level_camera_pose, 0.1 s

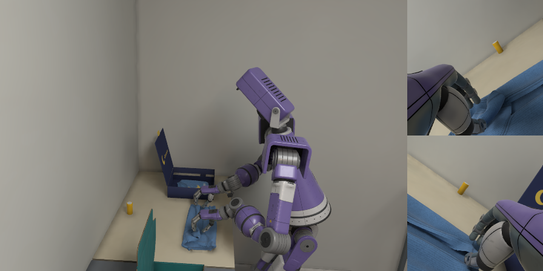R 21 971 1688, -40 92 4, -91 -40 8, 23, tips 15 28 125, 21 66 125, 4 66 125, -12 66 122. L 20 957 1440, -39 92 4, 92 39 -8, 27, tips 15 -26 124, 21 -68 125, 4 -68 125, -13 -68 122. Base. Camera 1008, 1 32 95, 100 -4 0
R505743672460592504409460508023t500500500i500500500m500500500r500500500 L505739610461592504592539492027t500500500i500500500m500500500r500500500 B500500500

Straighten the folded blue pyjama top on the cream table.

R506740672463593503408463508027t500499500i500501500m500501500r500501500 L506737610463593503593537492033t500502500i500498500m500498500r500498500
